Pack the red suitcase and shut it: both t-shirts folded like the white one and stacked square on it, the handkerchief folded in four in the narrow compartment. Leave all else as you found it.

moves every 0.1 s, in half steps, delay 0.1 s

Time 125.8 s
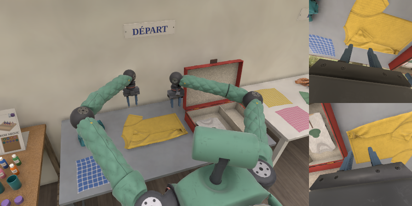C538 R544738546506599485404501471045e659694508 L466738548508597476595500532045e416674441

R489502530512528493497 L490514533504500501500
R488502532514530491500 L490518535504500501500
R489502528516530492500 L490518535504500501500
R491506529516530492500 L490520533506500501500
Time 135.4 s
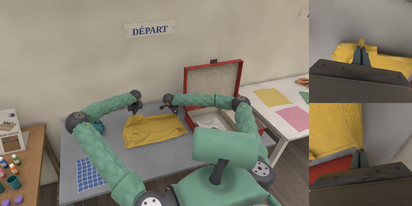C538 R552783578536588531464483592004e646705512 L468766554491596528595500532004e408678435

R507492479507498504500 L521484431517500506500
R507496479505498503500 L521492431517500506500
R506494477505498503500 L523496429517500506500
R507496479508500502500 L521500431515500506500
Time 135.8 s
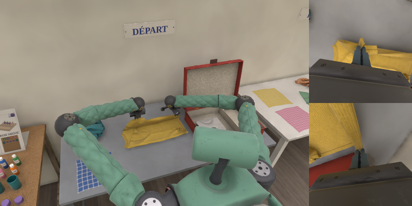C538 R553782575533588535464478590004e650704511 L472764542487591539595500532004e403674428

R507500479508500502500 L520506433517500506500e487500485
R507502479507498504500 L521514437517500506500
R507504481507498504500 L521520439517500506500
R506506483507498504500 L517526445517500506500
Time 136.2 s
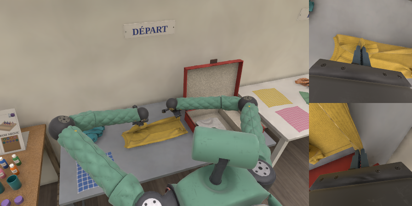C538 R555782570531586540463472589004e654704509 L477766528483585550595500532004e398673422

R504508484507498504500 L514530450517500506500
R504510484507498504500 L513536454517500506500
R503510486507498504500 L512538460519500507500
R504510491507498504500 L510542467519500507500
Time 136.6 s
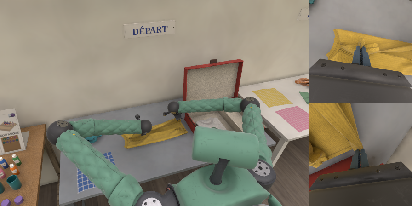C538 R556785567528585545463466586004e658706508 L480774518479577561595500532004e395678420

R504512493507498504500 L508544475517500506500
R501514494507498504500 L505548481517500506500e508554518
R501516496507498504500 L503548486517500506500e508552518
R501510496 L501528494512500503500e509536514
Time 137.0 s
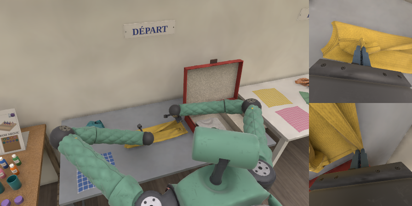C538 R556789566524583551463460584004e661708507 L482785513476566571595500532004e395691423

L501508496
hold
hold
hold
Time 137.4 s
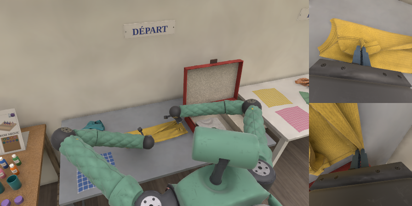C538 R556789566524583551463459583004e661708507 L482787513476564573595500532004e395692423

hold
R500498500 L498498500
R502498500 L500500502
hold
L500498498
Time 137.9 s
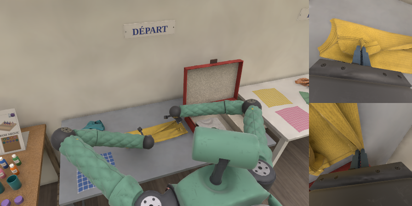C538 R556789566524583551463459583004e661709507 L482787513476564573595500532004e395692423

hold
hold
R500492502499500498500 L496482507496498499500
R497488505495502497500 L491466520490498498500
R496486509491502496500 L487448536483500494500
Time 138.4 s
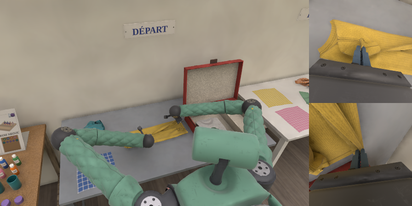C538 R556789567525583550462461584004e661708507 L481785515476566571595500532004e395691423

R495484513489502495500 L484436548477500492500
R494484515489504493500 L483436555473500492500
R494486517487504493500 L479442561471500491500
R493490519487504493500 L478452565472500489500
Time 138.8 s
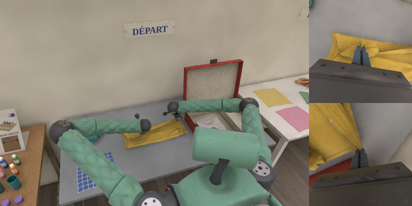C538 R555786570530586542463469588004e657707509 L478773526480579558595500532004e397679423

R493492519489504493500 L478460567470500489500
R493496519489504493500 L478470567468500488500
R491494520487504493500 L477472569467500490500
R493494521487504493500 L475482570467500490500e548512557
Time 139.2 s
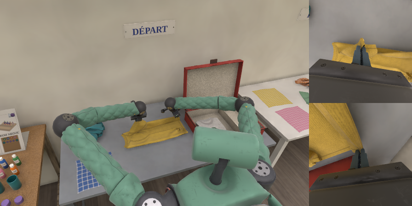C538 R554786575535588533464479591004e650706511 L473765541487591539595500532004e402673427

R491496520489502493500 L476492573470500489500
R493502521489502493500 L476510573472500489500
R493508521487504493500 L477528569473500492500
R494510517489504493500 L481532555479500493500
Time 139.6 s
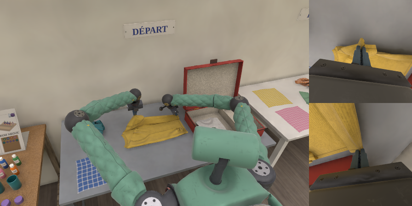C538 R552787580541588523466491594004e640707513 L467767559495599514595500532004e414679440

R496508509 L488526534488500497500
R499500498 L497506505500500500500
R502492490504498501500 L505486481511500505500
R504486484507498504500 L509476461521500507500
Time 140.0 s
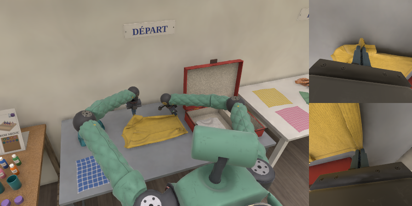C538 R551788581542588521466493594004e639707513 L466770562496599513595500532004e415681442

R507486481511498507500 L515478448525500508500
R506490483511496507500 L517486445527498508500
R504496482511496507500 L519492445529500509500e474480469
R506500485511498507500 L517500446529500509500e479484474
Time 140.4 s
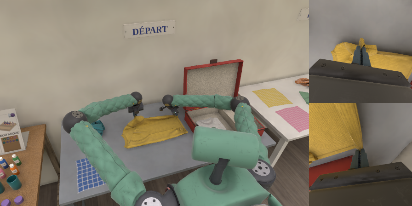C538 R553786578537588529465484592004e645706512 L470767551489594532595500532004e407674433

R504500482511498507500 L517506445527500508500
R506498483511496507500 L517512445527500508500
R506498483511496505500 L517516445526500510500
R504498482511498507500 L517520446526500510500
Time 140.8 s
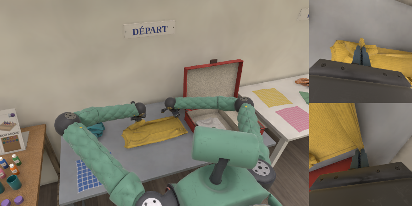C538 R554787575533587536464476590004e650707511 L473769541484586548595500532004e403672428

R504500484511498507500 L516524450525500508500
R504502484511496505500 L513534454523500508500
R504504484511496505500 L512540458523500508500
R505506487511498505500e507508498 L509544463521500507500
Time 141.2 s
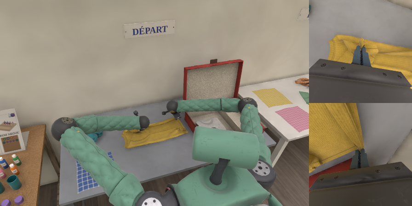C538 R554787572528585545463466586004e656707509 L476777530478573565595500532004e399680425

R505506489511498505500e507506498 L508542467519500507500
R502504490509498504500 L508536473513500505500
R502504492505498503500 L507528481510500502500
L502514490506500501500
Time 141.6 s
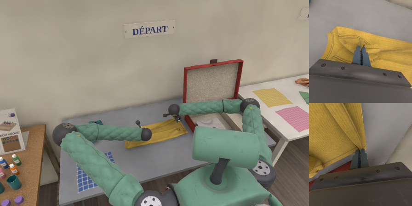C538 R555789570524583551463460583004e659708508 L478785525476565572595500532004e397688425

R501498496
hold
hold
hold
R499498494496502499511 L502498490500500500512
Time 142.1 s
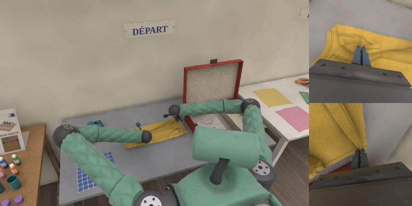C538 R555789570524583551463459583004e659708508 L478786524476564573595500532004e397689425

R499498487491502496518 L504500482500500500519
R498498481485502494500 L508502473498500500500
R500498475481504493500 L510502467496500499500e507504506
R502500467477506492500 L514502460492498498500e501498502
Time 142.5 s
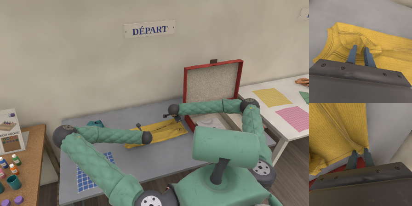C538 R555790568527585545463466586022e658708508 L479786521476565572595500532023e397690425

R503500464477506492500 L515502456489500495500e502494500
R505500460479504493500 L516500452485500494500e499490498
R508500459483504494503 L515500454483500494500
R510498457485504494500 L517498455481500493500
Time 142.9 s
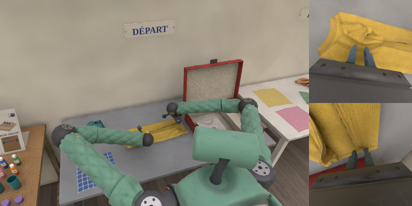C538 R556790561533590530464482592022e656708509 L482787512478571567595500532023e396687424

R509494461486504497500 L515494456479500493506
R508482467488502499500 L513486462477500492500
R507470473489502502500 L509478469477500492507
R503464480493502504500 L500468484481500493500
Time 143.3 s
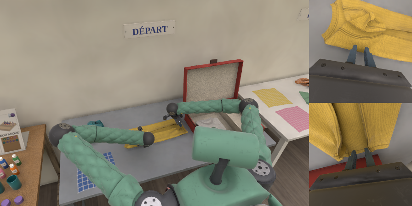C538 R558789553535591520466492594025e657708509 L485787504482581555595500532028e395684422

R500462484494500507500 L490460498482500496504
R498454481494500509500 L479448509479500495500
R497442479493500513500 L476432513473500492503
R497434477492500515500e520482494 L474422512472500489500e502452482
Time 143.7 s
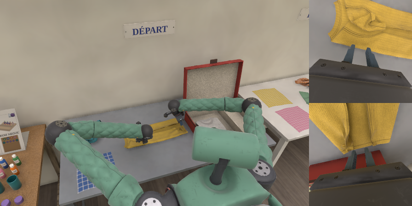C538 R558781549531594515467496594025e661705507 L483779503485589543595501532034e394676418

R498432475492500515500e522482495 L474422512472500489504
R498432475492500515500e520486493 L472422514471500491500e503484495
R498434475490500516500e518488492 L472422514471500491503e505482497
R499434477490502516500 L474424512472500489500e508480502
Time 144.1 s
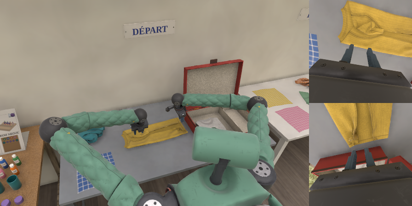C538 R557768544521597510467497594025e667701505 L478762506492597523595500532041e393667413

R498434475492502515500 L477424511472500489500
R499448479493500511500 L482440508477500492500
R499462485494500509500 L484456506484500496500
R498480491 L491478502492498498500
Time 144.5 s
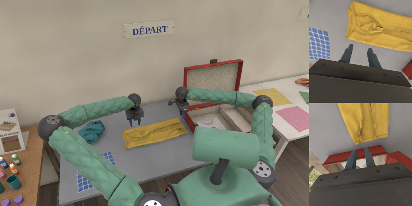C538 R557755540510599504468499595025e673697503 L473747509499600504595499532044e394662412

R499490496
L500496498500500500500
hold
hold
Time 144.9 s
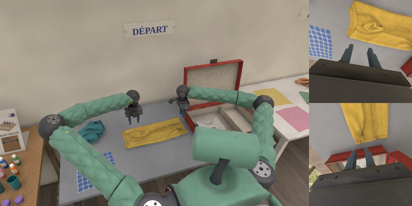C538 R557753539508600502468500595025e674697502 L472745509500600500595500532044e394662412

L499498496
hold
R499498496 L499500496
hold
hold
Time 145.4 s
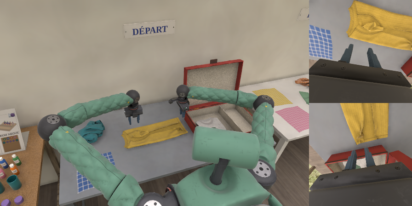C538 R557753539508600502468500595025e674697502 L472745509500600500595500532044e394662412

R500496498 L499496498
hold
R502502492500500500497 L500500508
R508512485500500498500 L502508525498500500500
R514528477503500497500 L503520548496500499497e532520555
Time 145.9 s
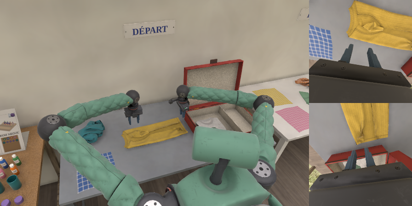C538 R557753538508600502468500595025e674697502 L471745510500600500595500532044e394662412

R520542468503500495500 L504532569496500499500e543526570
R521552464501500494495 L506542580496500499500e547538577
R519556463501500494500 L504550579496500499500e548544575
R514556466501500494497 L502558570496500499496
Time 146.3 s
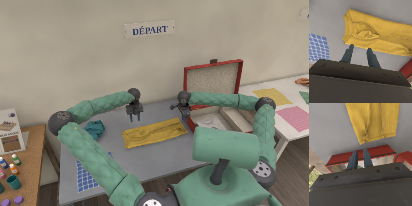C538 R561762532512599504468500595017e677700501 L472752524501600497595500532041e401666424

R513558470502500492500 L501566564497500497500
R510562474 L501576554497500497500
R505562479 L500582541496500499500
R504564482 L501588529e538560548
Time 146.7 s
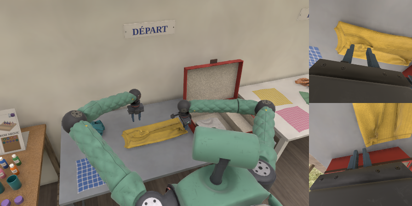C538 R564775527516599505468500595014e678706500 L473766538503600493595500532037e409676436

R503564488e486526505 L500590518
R499554498e484524506 L501578504
R493534511 L504556484
R491514522502500499500 L509528469504500501500
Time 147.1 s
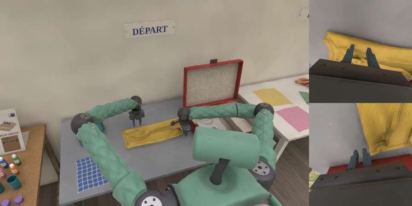C538 R564789525516599505468501595014e678711500 L473786543503600491595500532037e414686442

R489502528 L513510456506500501500
R489498528 L514498450508500502500
R491496531 L514496450508500502500
R493498531 L516498450508500502500
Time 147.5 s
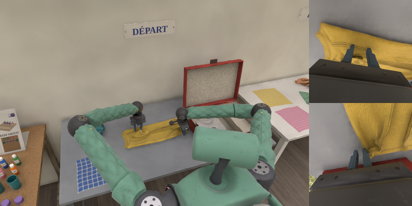C538 R562792531517598506468500595014e675712502 L476790535502600495595500532037e410686439

R490498533 L516498450508500502500
R488498532 L516496450508500502497e490494489
R489496530 L514496450508500502500e492490490
R491496531 L516498450508500502500
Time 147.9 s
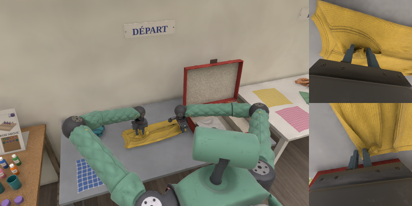C538 R560792539517598505468500595014e671712503 L480790524500600502595500532034e405682433

R491496531 L516498450505500503500
R489496530 L516496450505500503500
R487496530 L516498448508500502500
R489494530 L514496450510500502500
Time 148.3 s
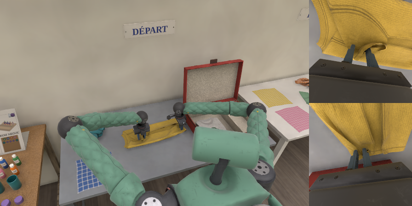C538 R559792545517598505468500595014e668713504 L483790515498600506595500532034e403680430

R489492528 L514492452510500502500e496492493
R489482520500500500503 L508480459506500501500
R488466507 L496464472
R483446494500500502508 L482446481494500499500
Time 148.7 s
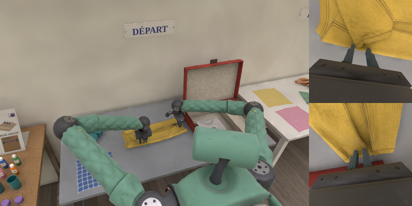C538 R556789551517598505468500595017e664711506 L486787504496599512595500532034e400675425

R474426488499502504500 L471426485488500497500
R469416482499506506506e482470508 L459416490485500494504
R465414473498510508500 L451412499483500494500
R465416467497512512505 L446418512481500493505e492484482
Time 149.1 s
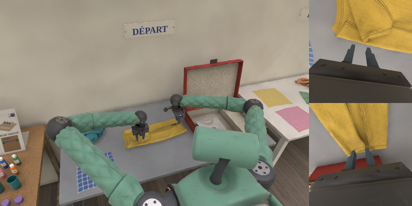C538 R551777549514599504470500595028e663706507 L480774502498600506595500532034e396671418

R465422459497512512500 L444426526481500493500e501488496
R466426453497512512505 L444432536481500493500
R464430444497512512500 L442436544482500496500
R469442447498510510500 L449450541486500497500
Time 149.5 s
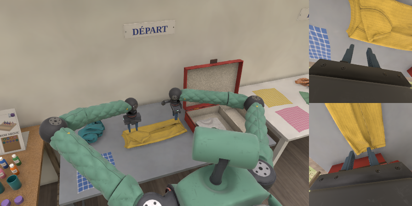C538 R544760541506600502479500598038e662701507 L468758507503600492595499532039e394667414

R475454457498508508500 L459462535490500498500
R484474472499506506500 L474476521494500499500
R493488486 L490488508
R501496496498500500503
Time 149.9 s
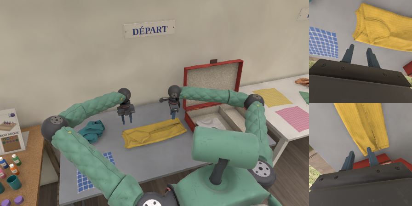C538 R538750532500600501485499599038e662698507 L459750515506598484595500532039e395667415

hold
R500498498500500500500 L500498498
hold
hold
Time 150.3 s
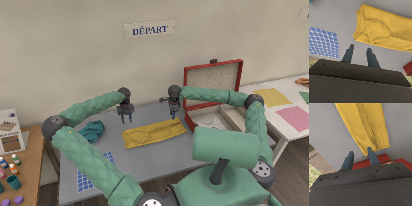C538 R538750532500600500485500599041e662698507 L459750515506598484595500532039e395667416

hold
hold
hold
L502496500
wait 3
R491496487501506502500 L499500504498500500500e513506522
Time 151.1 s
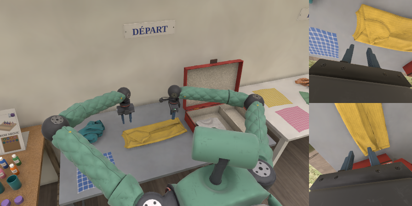C538 R538750532500600500485500599041e662698507 L459750516506598484595500532039e395666416

R481498477503516503500 L497502514496500499500
R469500468507524506500 L493506521494500499500
R458502461508530508500 L492510527495500497500
R451502457508534508500 L489512530493500496500
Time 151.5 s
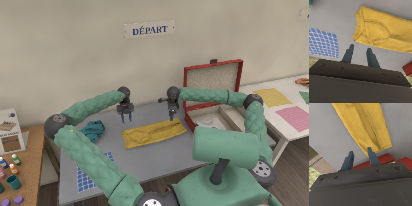C538 R533751527497600504498496600041e659699508 L458751519507598480595500532039e398668420

R449504457508534508500e458504513 L489512530492500498500
R446506458510534509500 L491514529492500498500e532522547
R446508460510534509500 L492516527492500498500
R443510464508534508500 L492514525492500498500
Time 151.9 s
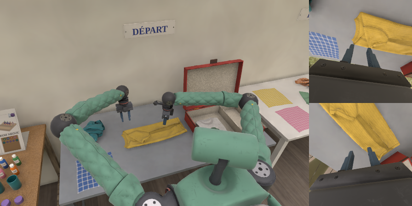C538 R521752519493599512524490596041e650698511 L455755526509596474595500532039e403671427

R440514465508534508500 L492522523491500496500
R436512466508534508500 L493526521489500495500
R436514468508534508500 L495528513488500497500
R433516472508534508500 L499532506
